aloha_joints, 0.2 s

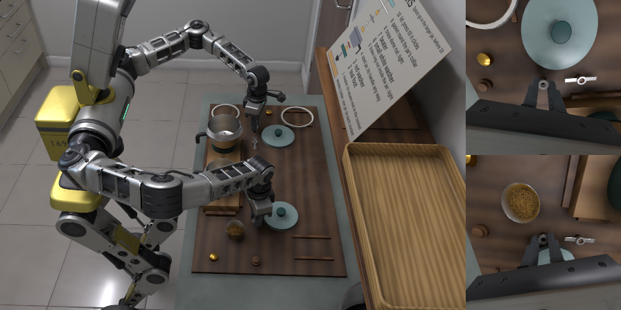R joints 111 36 -124 87 -71 70 25, 502 -207 889, 0 1 -100, -31 95 1, 19. L joints 100 40 -106 88 -82 80 -152, 501 212 890, 0 0 -100, -31 -95 0, 19. Torso joints 355. Base. Camera 453 -953 1880, -2 71 -70, 100 3 1
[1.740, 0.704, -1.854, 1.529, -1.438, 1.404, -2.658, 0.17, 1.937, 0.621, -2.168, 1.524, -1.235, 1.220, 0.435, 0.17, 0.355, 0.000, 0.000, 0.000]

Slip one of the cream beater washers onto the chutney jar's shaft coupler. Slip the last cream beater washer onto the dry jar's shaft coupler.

[1.806, 0.707, -1.817, 1.550, -1.394, 1.485, -2.639, 0.00, 2.007, 0.626, -2.135, 1.556, -1.199, 1.292, 0.458, 0.00, 0.356, 0.000, 0.000, 0.000]
